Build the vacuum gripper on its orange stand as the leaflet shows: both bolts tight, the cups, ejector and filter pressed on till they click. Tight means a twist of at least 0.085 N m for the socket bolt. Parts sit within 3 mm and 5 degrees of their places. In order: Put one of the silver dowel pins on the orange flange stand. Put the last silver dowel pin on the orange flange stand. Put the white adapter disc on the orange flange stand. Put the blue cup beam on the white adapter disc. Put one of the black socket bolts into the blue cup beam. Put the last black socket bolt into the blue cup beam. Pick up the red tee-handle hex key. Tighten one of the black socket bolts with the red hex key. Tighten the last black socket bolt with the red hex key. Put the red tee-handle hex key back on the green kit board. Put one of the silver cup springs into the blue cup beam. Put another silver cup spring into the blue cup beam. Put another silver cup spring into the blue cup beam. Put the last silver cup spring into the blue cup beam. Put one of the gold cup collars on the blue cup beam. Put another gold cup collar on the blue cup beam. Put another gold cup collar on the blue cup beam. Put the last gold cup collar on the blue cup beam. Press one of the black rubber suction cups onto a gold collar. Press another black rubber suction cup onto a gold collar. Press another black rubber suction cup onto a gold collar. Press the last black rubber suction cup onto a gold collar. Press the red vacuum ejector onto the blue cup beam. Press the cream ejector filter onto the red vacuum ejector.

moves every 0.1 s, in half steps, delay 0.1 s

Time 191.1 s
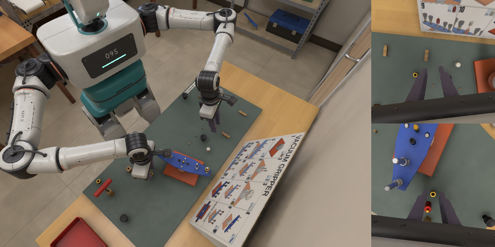C558 R467706320500600500487500401032e394630304 L534694369519598491461500408032e540625448

L515548566
L508542535
L502530510
L500514500500498500500
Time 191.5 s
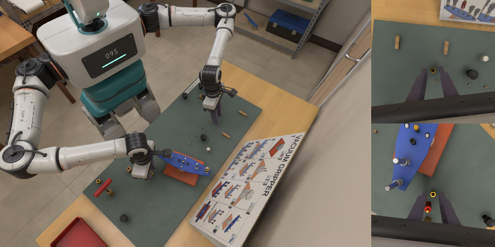C558 R467706320500600500487500401032e394630304 L537704383519598492461500408032e541629461

hold
hold
hold
R498502500
R498506500
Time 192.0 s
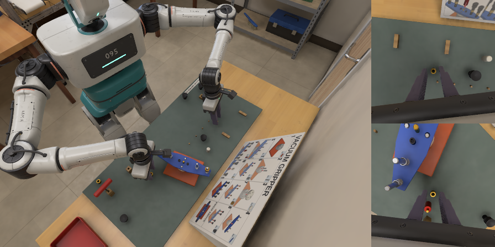C558 R467706320500600500487500401032e394630304 L537706383519598492462500407032e541630461

R498510500
R498510500
R498510500
R500510500
